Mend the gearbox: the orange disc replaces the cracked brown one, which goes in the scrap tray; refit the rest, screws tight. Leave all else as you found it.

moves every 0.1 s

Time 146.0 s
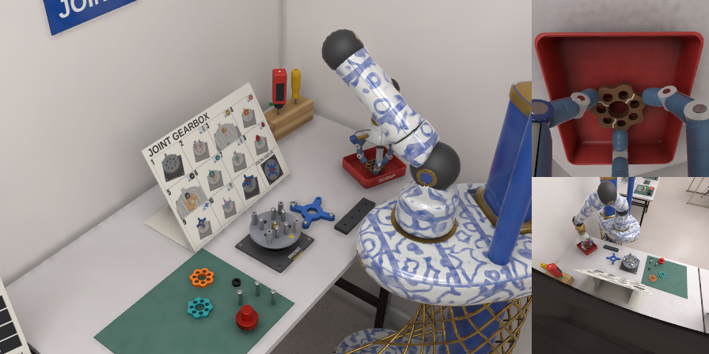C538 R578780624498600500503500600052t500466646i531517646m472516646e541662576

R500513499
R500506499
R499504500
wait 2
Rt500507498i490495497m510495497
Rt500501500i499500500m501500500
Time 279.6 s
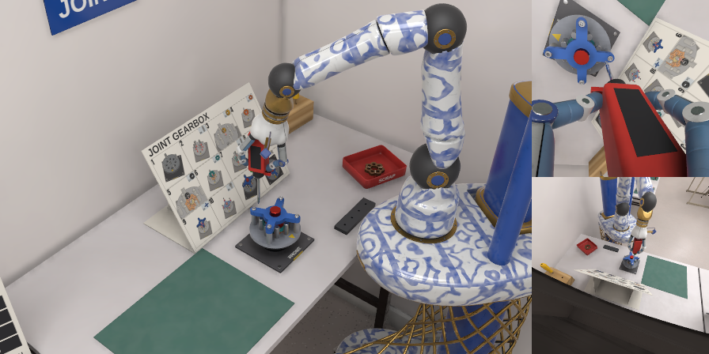C538 R495720550477596518424471558037t500472644i527519646m485512644e585629534

R549498486500509499500
R548499486500509499500
R536503490500507499500
R522506493499505498500
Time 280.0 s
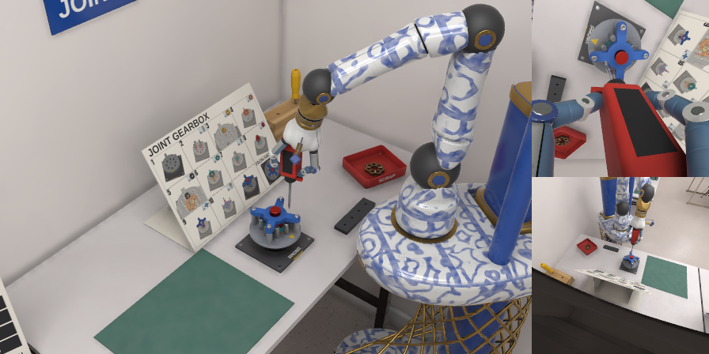C538 R514720544480596521432471567037t500472644i527519646m485512644e601629533

R510505497
R503502499500501499500
hold
hold
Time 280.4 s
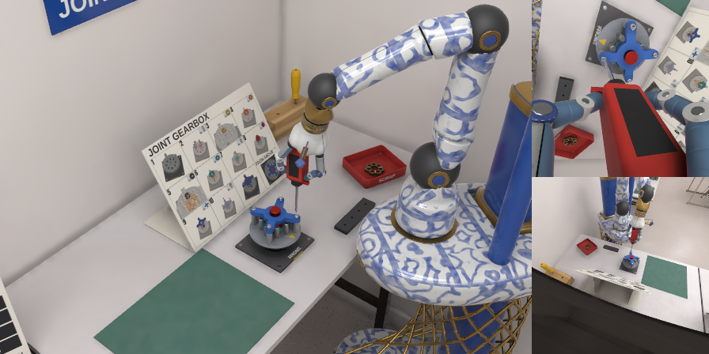C538 R516721544481596521433472569037t500472644i527519646m485512644e602629533

R501502499
R502504499
R502503499
hold
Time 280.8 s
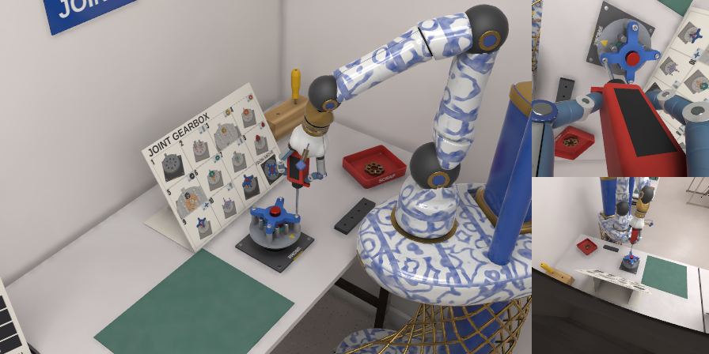C538 R517723543482596521433472569037t500472644i527519646m485512644e602629533

R500503500
R500506500
R500508500
R501508499
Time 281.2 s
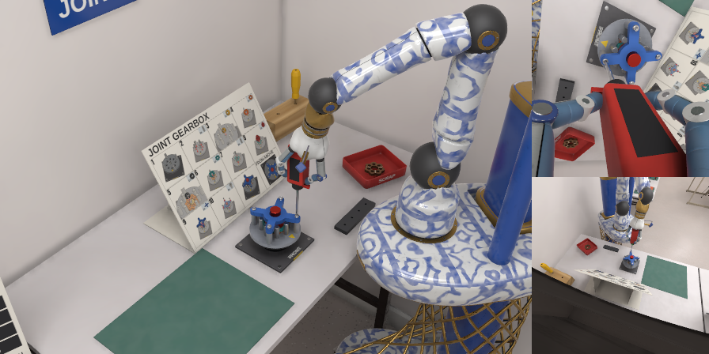C538 R517724543481596521433472569037t500473644i527519646m485512644e601629533

R500509500
hold
R499509500500500499500
hold
